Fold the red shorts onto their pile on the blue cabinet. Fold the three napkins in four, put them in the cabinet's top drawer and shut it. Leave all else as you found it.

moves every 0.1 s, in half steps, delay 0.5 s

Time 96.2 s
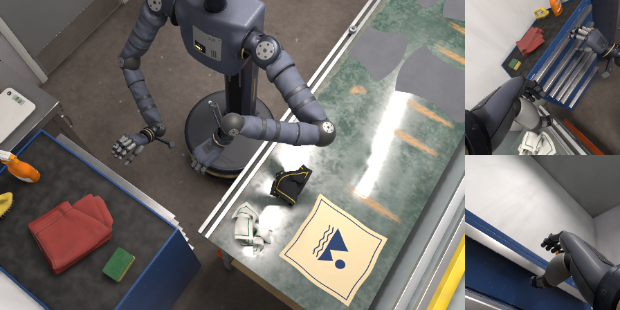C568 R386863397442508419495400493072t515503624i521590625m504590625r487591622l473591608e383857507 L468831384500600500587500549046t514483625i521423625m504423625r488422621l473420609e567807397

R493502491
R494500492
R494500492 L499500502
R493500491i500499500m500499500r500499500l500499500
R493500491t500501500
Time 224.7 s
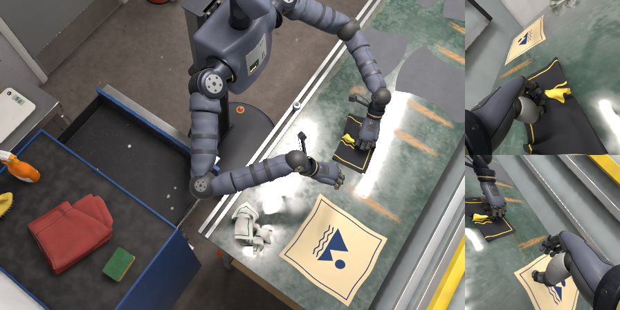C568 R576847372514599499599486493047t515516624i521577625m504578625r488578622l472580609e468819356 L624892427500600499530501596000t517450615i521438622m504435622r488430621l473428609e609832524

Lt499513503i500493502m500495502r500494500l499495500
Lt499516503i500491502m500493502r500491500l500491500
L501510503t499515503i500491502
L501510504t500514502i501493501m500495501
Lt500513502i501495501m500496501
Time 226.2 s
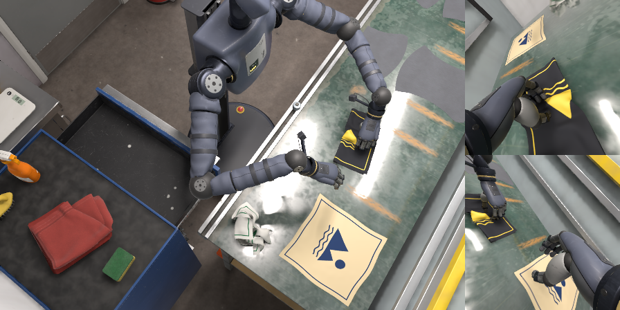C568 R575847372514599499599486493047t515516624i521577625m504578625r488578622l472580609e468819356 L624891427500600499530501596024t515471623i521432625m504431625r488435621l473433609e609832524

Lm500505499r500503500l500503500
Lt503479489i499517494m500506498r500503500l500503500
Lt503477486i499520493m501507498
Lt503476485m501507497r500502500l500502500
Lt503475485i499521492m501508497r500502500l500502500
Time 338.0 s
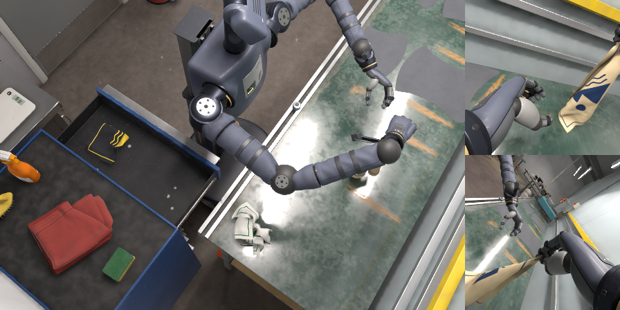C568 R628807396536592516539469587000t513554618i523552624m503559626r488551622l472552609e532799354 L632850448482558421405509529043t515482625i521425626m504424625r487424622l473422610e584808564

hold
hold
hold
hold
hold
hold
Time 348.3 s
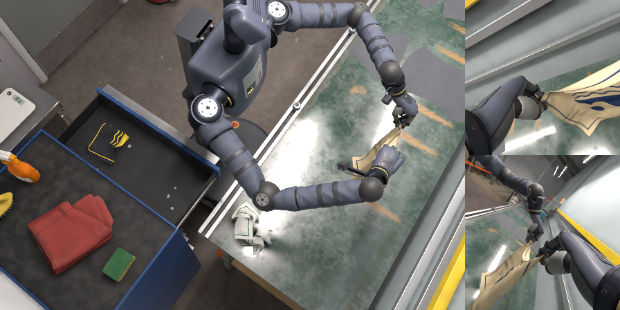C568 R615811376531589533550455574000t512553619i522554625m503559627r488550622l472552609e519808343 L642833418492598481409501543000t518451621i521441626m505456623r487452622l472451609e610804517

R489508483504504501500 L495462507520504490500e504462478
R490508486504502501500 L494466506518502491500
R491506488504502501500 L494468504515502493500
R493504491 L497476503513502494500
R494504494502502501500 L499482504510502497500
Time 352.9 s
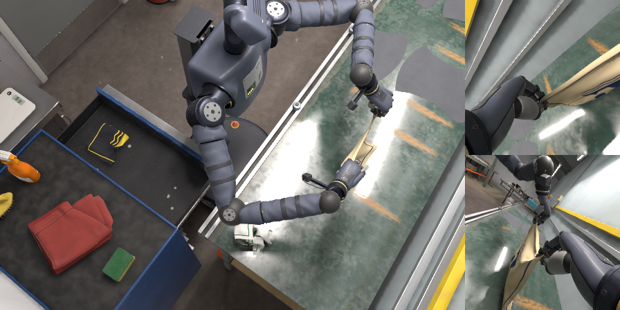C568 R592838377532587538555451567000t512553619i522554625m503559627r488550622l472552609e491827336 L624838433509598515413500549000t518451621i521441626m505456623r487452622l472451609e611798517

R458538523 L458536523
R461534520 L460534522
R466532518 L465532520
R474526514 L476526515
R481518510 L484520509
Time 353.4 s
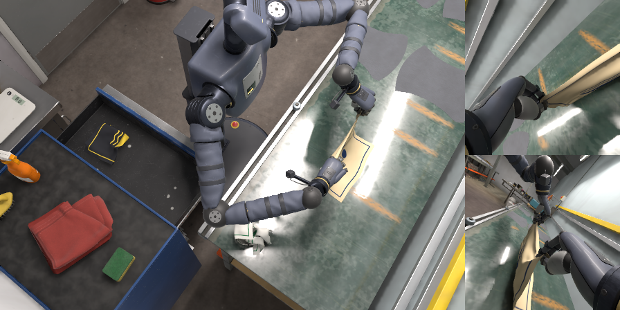C568 R581848384532587538555451567000t512553619i522554625m503559627r488550622l472552609e479830336 L612848439508598515413500549000t518451621i521441626m505456623r487452622l472451609e609803522

R492508504 L492510506
R497502501
hold
R500500500
hold
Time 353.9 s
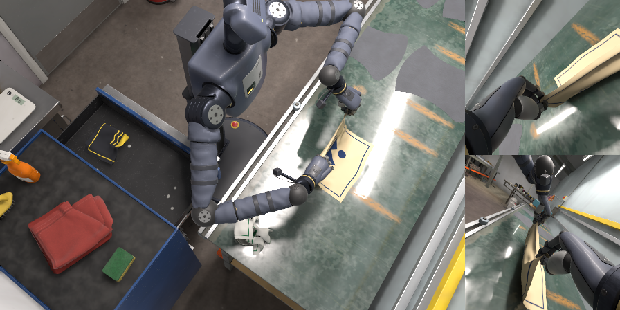C568 R572856389531587538555451567000t512553619i522554625m503559627r488550622l472552609e469832336 L603856444508598515413500549000t518451621i521441626m505456623r487452622l472451609e608808524

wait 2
R501500496 L506500494498502499500
R505500493500502500500 L513500488497504501500
R508502490 L521502484497504501500
R509504486500504500500 L526506480497506501500
R514508484501504498500 L531508477497508503500
R519510483499504497500 L534510476499506504500
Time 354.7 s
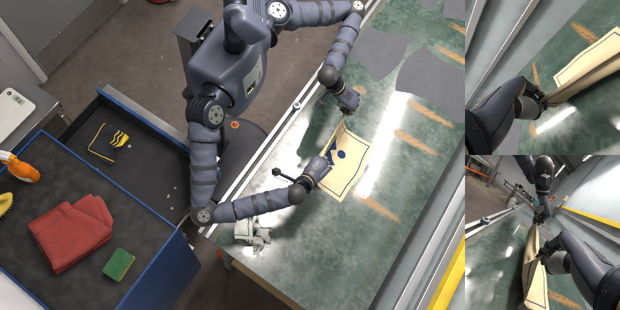C568 R571857389531587538555451567000t512553619i522554625m503559627r488550622l472552609e468833337 L602857445508598516413500549000t518451621i521441626m505456623r487452622l472451609e607809525

R524514481 L536514477502504507500
R531518479498502499500 L534520476504502508500e505498480
R534522476497502497500 L534522476504500508500
R534526476497502497500 L534524476504500508500
R533526478 L533526480504500508500
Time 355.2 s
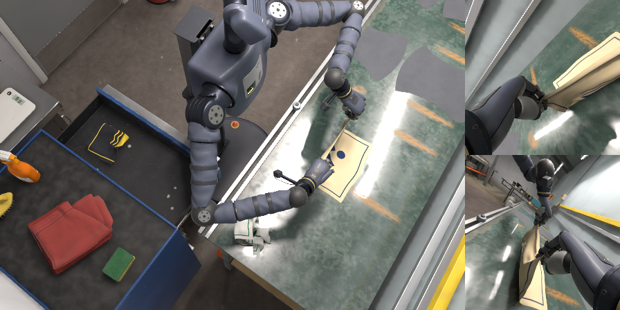C568 R573858386533587538556450566000t512553619i522554625m503559627r488550622l472552609e469833337 L608858440507599513415500553000t518451621i521441626m505456623r487452622l472451609e607809525

R533526480497504497500 L533528480506500508500
R530528481e521508507 L530530481506500508500
R526532481497504497500 L530530481507500509500
R526532481497504497500 L528532480507500511500
R526532481495502496500 L528534480507500511500
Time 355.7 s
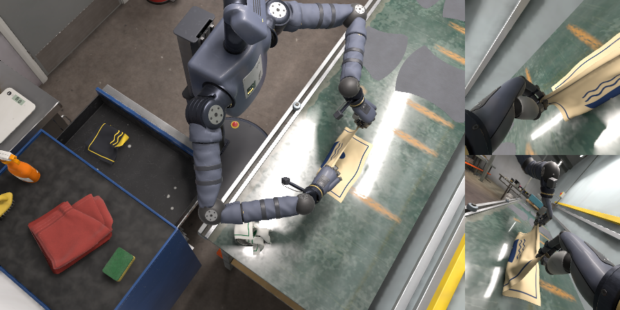C568 R582863380535587535557450566000t512553619i522554625m503559627r488550622l472552609e475837339 L617863433501599516416492554000t518451621i521441626m505456623r487452622l472451609e609810520

R525534483495502496500 L528534482507500511500
R522534485497504497500 L525534483507500511500
R521536484497504497500 L524536485507500511500
R520536486497502497500 L522538485507500511500e498506463
R517536489497502497500 L519536488506500508500
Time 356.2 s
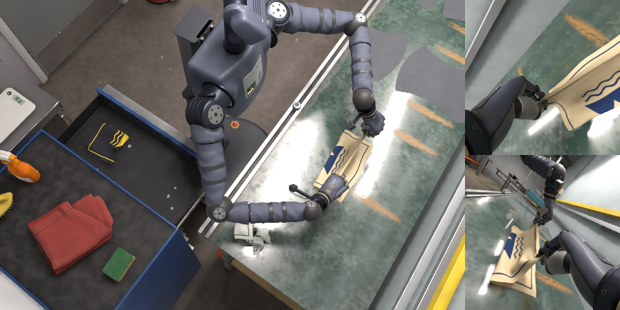C568 R590872374538586533557450565000t512553619i522554625m503559627r488550622l472552609e481840342 L625872428491597522418481553000t518451621i521441626m505456623r487452622l472451609e609812512

R514534490497504497500 L517532489506500508500
R508526494497502497500 L511526493504500506500
R506518496 L506518496503500503500
R503508499498502499500 L503510499
hold
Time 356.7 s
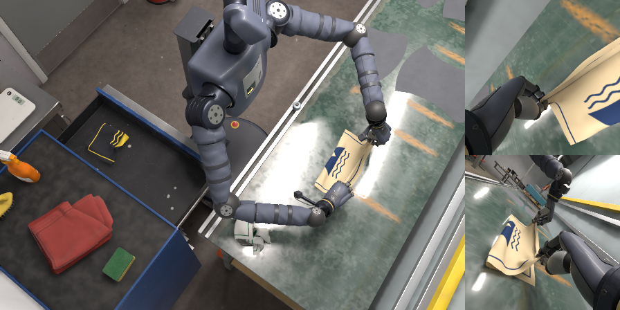C568 R596881370542586529557450565000t512553619i522554625m503559627r488550622l472552609e487844347 L632881424481594529421468552000t518451621i521441626m505456623r487452622l472451609e609815502

R498500499
hold
hold
R500500500
L499498502
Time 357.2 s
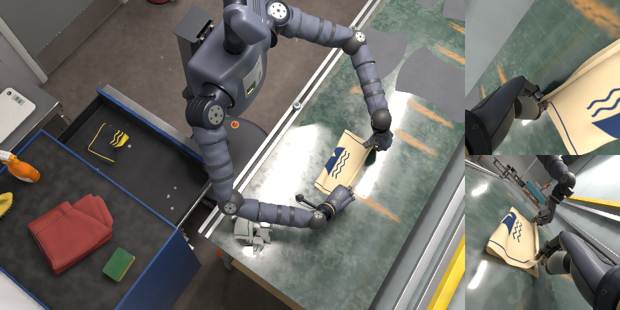C568 R599887368544586527557450565000t512553619i522554625m503559627r488550622l472552609e490847350 L634888422476592532422462550000t518451621i521441626m505456623r487452622l472451609e607817496

R494494504500498500500 L494492504499500497500
R489486507502498501500 L489486507497500497500
R483476511 L483478513496500494500
R478470515501498503500e477484481 L477470517494500492500
R472466518503498503500 L472464520493500491500
R472462518503498503500 L469462521493500491500
R469464521503496503500 L469462523495500490500
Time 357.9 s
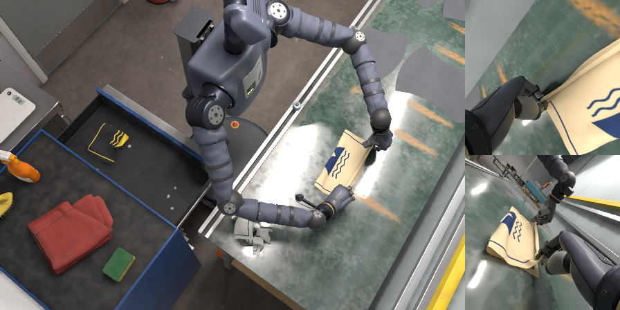C568 R598887369544586527557450566000t512553619i522554625m503559627r488550622l472552609e489847349 L634887422477592532422463550000t518451621i521441626m505456623r487452622l472451609e608817497

R469462521503496503500 L469462523495500490500
R470460519505498504500 L467460520493500489500
R470458519505498504500 L467456520493500489500
R470458519502498505500 L467456522493500489500
R472460520502496505500 L469460523493500489500e499482532
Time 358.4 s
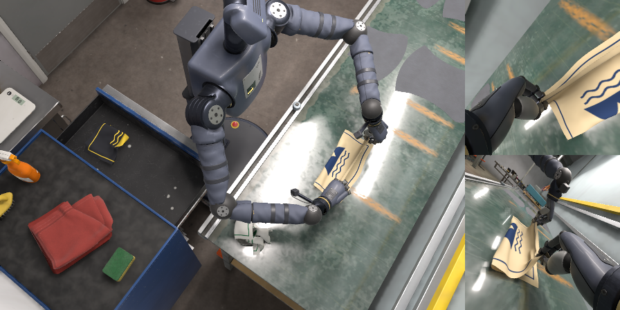C568 R592879373542586529557450565000t512553619i522554625m503559627r488550622l472552609e483843345 L628879427484595526419472552000t518451621i521441626m505456623r487452622l472451609e609814507

R469466521503496503500 L469468523493500489500e498486529
R467474522503498503500 L464476523493500491500e496492528
R459482526503498503500e468484489 L461484527494500492500e494496528
R453490532503498503500e463484491 L458488528494500492500
R455494533503498503500e464488494 L461494527496500492500
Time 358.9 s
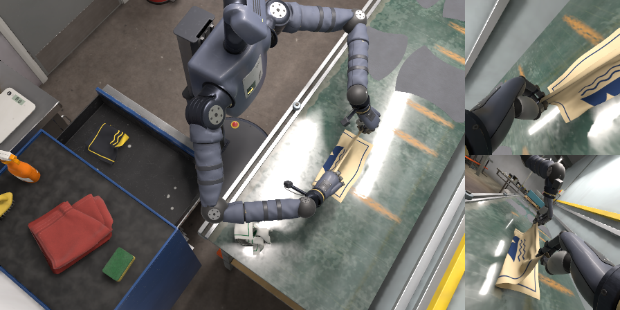C568 R584868378538587533557451565000t512553619i522554625m503559627r488550622l472552609e476839341 L619868432495598520417485554000t518451621i521441626m505456623r487452622l472451609e609811517

R463498525e472492496 L469498523498500495500
R487506508e489500500 L491506507500500500500
R512514491e507508505 L514514490502500505500
R531526477499500497500e523516508 L534522476506500508500
R542532472 L542528470506500508500
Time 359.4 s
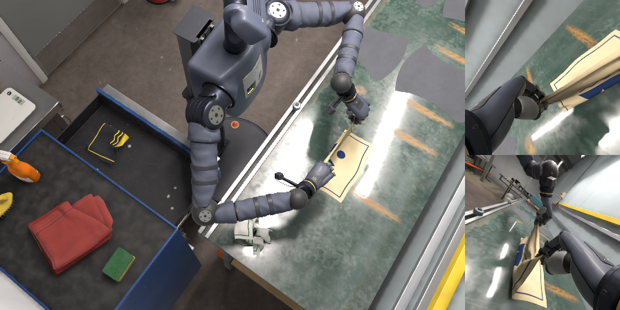C568 R574862385534587535557451565000t512553619i522554625m503559627r488550622l472552609e468834338 L610862439504599513416496555000t518451621i521441626m505456623r487452622l472451609e608809524

R539534473497502497500 L542532472505500510500
R534532476497504497500 L537532475507500511500
R531534479497504497500 L533532478507500511500
R531534479495504496500 L533534478507500511500
R531536477495504496500 L535536478509500512500
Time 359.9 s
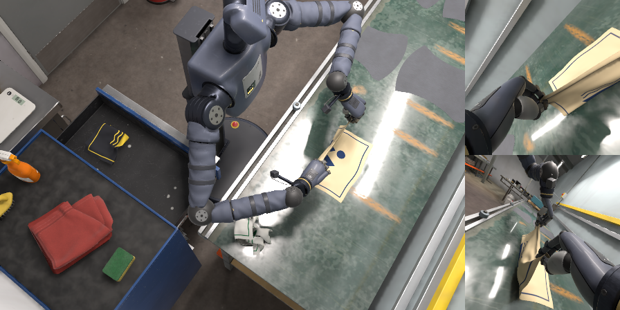C568 R572865386534587536557450566000t512553619i522554625m503559627r488550622l472552609e467835338 L609864439504599514416495554000t518451621i521441626m505456623r487452622l472451609e607810524

R531534477496502494500 L535536478509500512500
R531536479498502495500 L534536476507500511500
R530536481497504497500 L534536476507500511500
R531532479495504496500 L533534478507500511500e500504458
R533526478495504496500 L533530480507500511500
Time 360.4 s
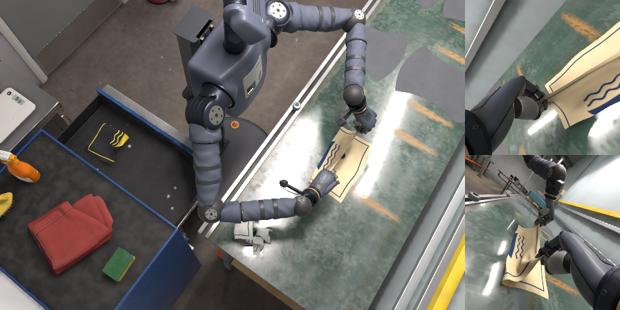C568 R582874380538587533557450565000t512553619i522554625m503559627r488550622l472552609e474841342 L619873432493598521417483554000t518451621i521441626m505456623r487452622l472451609e608813516

R533522478 L530524481506500508500
R531516477499502497500 L525520483504500506500
R526510481 L519514488502500505500
R517506487498502499500 L514508490
R508502494
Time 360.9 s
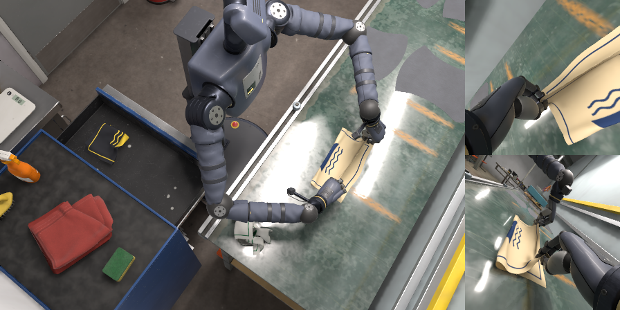C568 R591883374542586529557450566000t512553619i522554625m503559627r488550622l472552609e481846347 L628883426482594528420469552000t518451621i521441626m505456623r487452622l472451609e608816505

hold
R500500500498500499500
hold
Lm500501499
Rt505502500i498492497m502492496r500502500l500502500 Lt498494498i500511497m499498501r500498500l500498500
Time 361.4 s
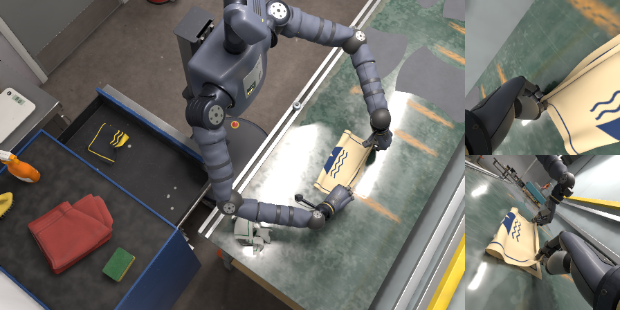C568 R598888369544586528557450565000t512553619i522554625m503559627r488550622l472552609e489847350 L634888422476592532422462550000t518451621i521441626m505456623r487452622l472451609e608817496

Rt504491503i499499499m501496497r500506500l500506500 Lt497505502i500505499m499491502r500493500l499494500
Rt503483505i499503500m501499498r500508500l501506500 L500500500t497513503i500502499m499487502r500490500l501492500
Rt503481505i499504500r500507500l500507500 L502500501t496514503i500502499m500486502l500491500
Rt504482505 Lt496513502m500490501r500495500
Rt502490502i500504500m500503500r500505500l500506500 Lt498508501i500497500m500494501r500496500l500494500
R498498499t500496500 Lt500504500i500497500r500496500l500496500
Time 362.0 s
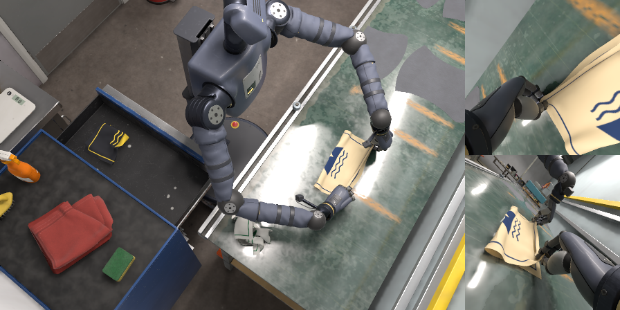C568 R599888368544586527557450566000t512553619i522554625m503559627r488550622l472552609e490847350 L634888422477592532422463551000t518451621i521441626m505456623r487452622l472451609e608817496

Rt500498499i500504500m500505500r500505500l500505500 L501498498t500503500i500495500m500497500r500495500l500495500
R499498497t499498499i500504500m500504500r500504500l500504500 Lt501503500i500496500m500497500r500496500l500496500
R499498497t500497500i500504500m500504500r500504500l500504500 L503498499t500503500i500496500m500497500r500496500l500496500
R498494495499500502500t500496500i500505500m500504500r500504500l500504500 L504496499499500497500t500504500i500495500m500496500r500495500l500495500
R496490494499500504500t500496500i500505500m500505500r500504500l500504500e498486487 L505492498
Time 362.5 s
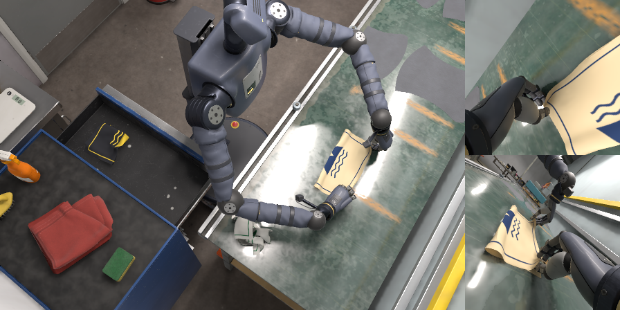C568 R599888368544586527557450565011t516533625i521559625m504558625r488559622l472561609e490847350 L635888422477592532422463551010t514466624i521442625m504440625r487442622l473440609e608817496

R496486492499498504500t500495500i500505500m500505500r500505500l500505500 L507488498499500497500t500505500i500495500m500495500r500495500l500495500
R496482492498498506500i500504500m500504500 L509482499497500497500r500497500
R499468497493496513500t500495500i500505500m500505500r500505500l500505500 L509470503491500490500t500505500i500496500m500495500r500496500l500496500
R501454503489492519500t500496500r500504500l500504500 L508456507484498486500
R500446506486492521500t500494500i500505500m500505500r500505500l500505500 L508446513480498484500t500504500i500497500m500497500r500497500l500497500
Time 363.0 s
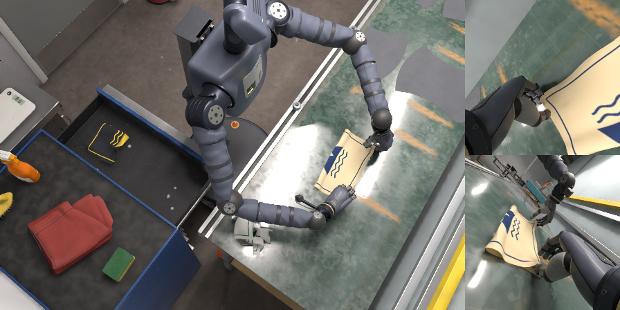C568 R598887367544586526557451566021t515529624i521565625m504565625r488566622l472567609e489846349 L635887422477592531422463551020t515471624i521436625m504436625r487435622l473433609e608817496

R497446508486492521500m500504500r500504500l500504500 L509442518477498486500i500497500m500498500r500498500l500497500
R499454510490494518500t500496500i500503500r500503500l500503500 L507446522478496490500i500498500r500498500e503480558
R500462517491496514500t500497500i500503500m500503500r500503500l500503500 L506452525480496495500m500499500e500480561
R503466527492496512500i500502500 L503456533480496497500m500499500
R507466534492496510500t500498500i500502500m500502500r500502500l500502500 L501458540479496499500t500501500i500499500m500499500r500499500l499499500
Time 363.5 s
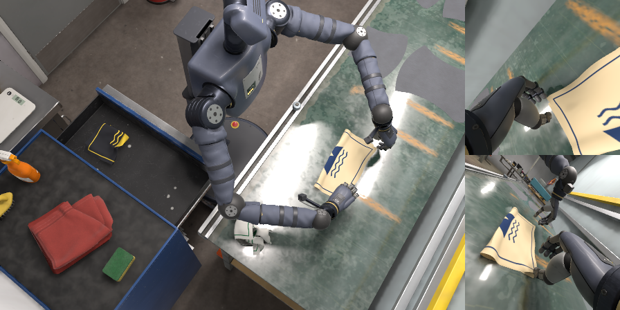C568 R598881366536590524559458569033t515523624i521571625m504571625r488572622l472573609e491839344 L637882421482595527420471552031t515476624i521430625m504430625r487429622l473427609e609815501

R512468544492496510500e532474501 L500460549479496499500m500499500
R513474553492496510500t500498500i500502500m500502500r500502500l500502500e538476505 L498462552479496499500t500502500m500499500r500499500
R517476561492494510500e545478512 L495464556479496499500i500499500l500499500
R518480564492496510500t500498500i500502500m500502500r500502500l500502500 L493468561479496499500m500499500r500499500
R519484566492496510500 L493472561479496499500
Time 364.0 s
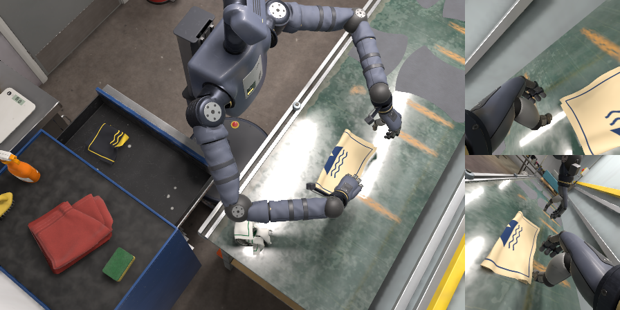C568 R597870369520597516560475576044t515517624i521577625m504577625r488577622l472579609e497830340 L640868426492599507416489554037t515479624i521427625m504427625r487426622l473424609e609810518

R518490564493496508500 L492478559483496500500
R514494550495498507500 L492484548487498500500
R511498536496498505500 L494490534490498499500
R506498519 L497496516
L501498504
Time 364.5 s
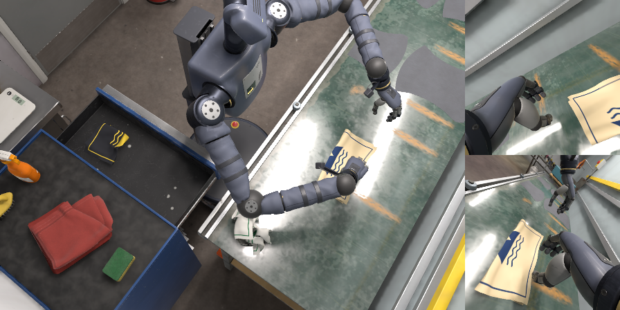C568 R601862384509599508559488580050t515515624i521579625m504579625r488580622l472582609e508824342 L639857441494599485414502551040t514481624i521426625m504426625r487425622l472423609e602806540

hold
hold
R501510504t500499500i500501500m500501500r500501500l500501500
R503522510t500498500i500502500r500502500l500502500
R507534515497498501500
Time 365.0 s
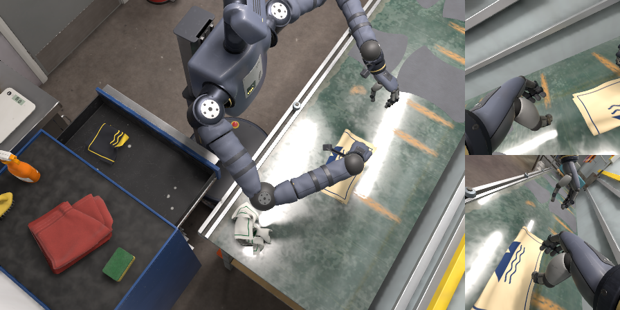C568 R604860396503600504557496582051t515514624i521580625m504580625r487580622l472582609e517822347 L637853452495596473413509548041t514481624i521425625m504425625r487425622l472423609e594803554

R509542518497496501500t500498500i500502500m500502500r500502500
R509552518497496501500
R505558515497496503500t500498500l501501500
R503560510
R502558505497498501500e504516514
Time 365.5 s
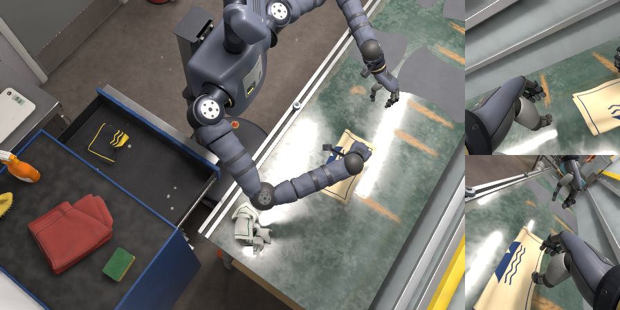C568 R604862397503600504557495582052t515514624i521580625m504580625r487581622l472583609e517823348 L638852452495596473413509548041t514481624i521425625m504425625r487425622l472423609e594803554

R501554503
R502548501
R498540499
R498528499
R500512500
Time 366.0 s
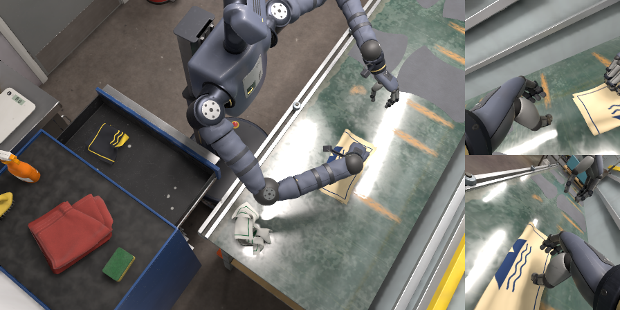C568 R606876401501600501555498584057t515511624i521582625m504582625r487583622l473585609e520828353 L638853452495596473413509548041t514481624i521425625m504425625r487425622l472423609e594803554

R500504500
hold
hold
hold
R500502500
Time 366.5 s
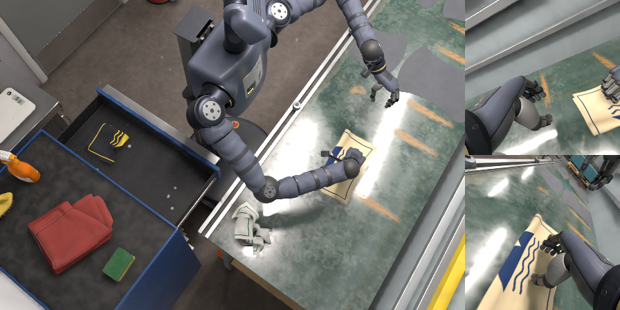C568 R606888401500600501554499584057t514511624i521582625m504582625r487583622l473585609e520833357 L638853452495596473413509548041t514481624i521425625m504425625r487425622l472423609e594803554

R500504500
R500504500
R500504500
hold
R497502501
R498504499
R500504500
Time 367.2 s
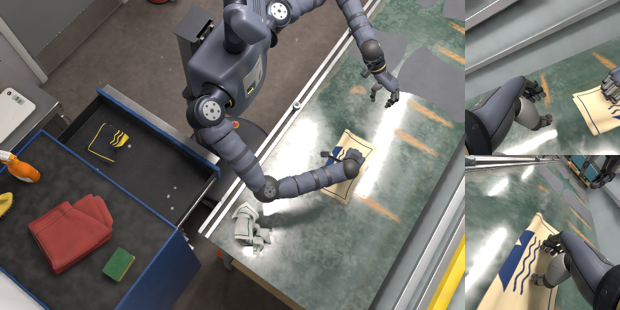C568 R606890401500600501554499584057t514511624i521582625m504582625r487583622l473585609e521833357 L638853452495596473413509548041t514481624i521425625m504425625r487425622l472423609e594803554

R500502500
R500504500
hold
R500506500
Rm501501500
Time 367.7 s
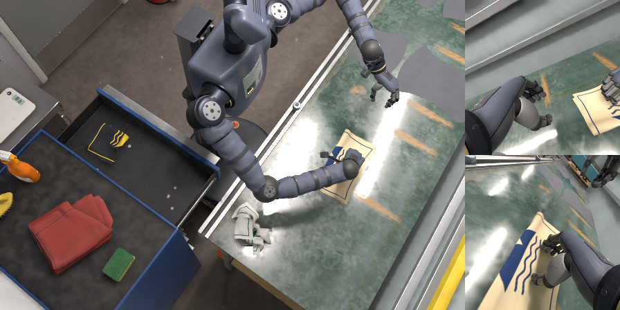C568 R606891401500600501554499584057t514511624i521582625m504582625r487583622l473585609e520834357 L638853452495596473413509548041t514481624i521425625m504425625r487425622l472423609e594803554

Rt501502500i500499500m501500500r500497500l500496500
R498508499t501510500i500496500m500498500r500494500l500494500
Rt501518499i499492500m500496500
Rt501523497i499489499m500494499l500497500
Rt501520497i499489499m500493500r500496500l500496500
R501508498500500500500t501510498i500492499m500494500r500494500l500494500
R499506497t500501500i500496500m500496500r500494500l500494500 L500500500
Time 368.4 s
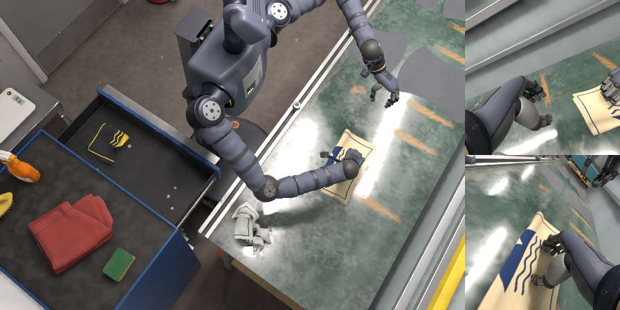C568 R606891401500600500554499584057t515510624i521582625m504582625r487582622l473583609e521834357 L637852452495596473413509548041t514481624i521425625m504425625r487425622l472423609e594803554

Rt500495502i500500501m500499501r500497500l500498500
Rt499489503i500505501m500502501r500502500l500502500
Rt499486502i501507501m500504501r500505500l500505500
Rt499486502i501507501r500505500l500505500
Rt500487501i501506500m500503500
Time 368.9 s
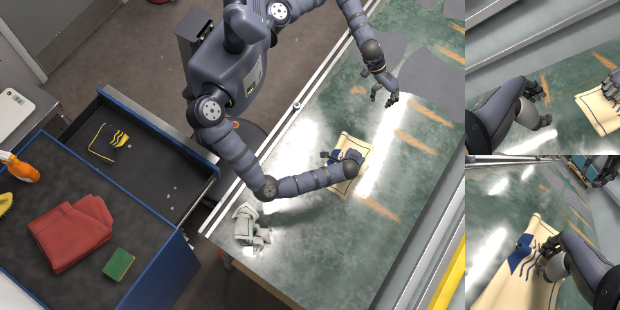C568 R606891402501600501554499584023t516534621i520570624m504574624r487575622l473576609e520834358 L638853452495596473413509548041t514481624i521425625m504425625r487425622l472423609e594803554

Rt500489501i500504500m500502500
Ri500503500
R499510497t500499500i500498500m500498500r500498500l500498500
Rt501509499i500496500m500498500r500495500l500495500
R499508497t501519497i500492499m500496499
